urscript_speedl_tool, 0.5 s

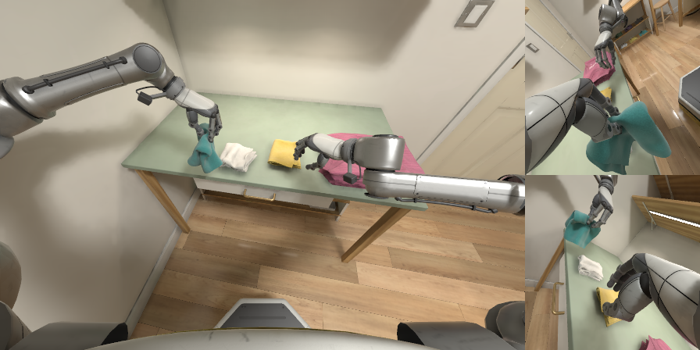R 137 428 432, -28 92 29, -66 -40 64, 31, tips 15 28 134, 24 75 135, 6 76 135, -11 78 132. L -172 366 483, 0 100 0, -100 0 -2, 7, tips 16 -33 135, 26 -55 136, 1 -56 137, -12 -52 132. Base. Head 0 49. Camera 1329, 0 75 66, 100 0 0

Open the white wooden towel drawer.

speedl(in_tool([0.057, 0.029, 0.063, -0.45, -0.20, 0.34]), a=5) # right
rq_move(168) # right
set_thumb([0.000, 0.000, 0.000]) # right
set_index([0.000, 0.000, 0.000]) # right
set_middle([0.000, 0.000, 0.000]) # right
set_ring([0.000, 0.000, 0.000]) # right
speedl(in_tool([0.000, 0.000, 0.000, 0.00, 0.00, 0.00]), a=5) # left
rq_move(255) # left
set_thumb([0.000, 0.000, 0.000]) # left
set_index([0.000, 0.000, 0.000]) # left
set_middle([0.000, 0.000, 0.000]) # left
set_ring([0.000, 0.000, 0.000]) # left
set_base([0.000, 0.000, 0.000])
set_head([0.00, 0.00])
